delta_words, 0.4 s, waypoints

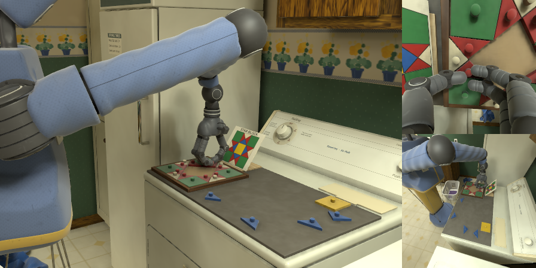R 41 494 1469, -1 100 -1, -81 -1 -59, 4, tips 0 -16 159, 15 12 161, -15 9 159. Base. Camera 523, 0 25 97, 100 -1 0

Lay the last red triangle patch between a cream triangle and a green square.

R right 2 down 2 away 3 close 4t500503499i500495498m500501500 B500500500
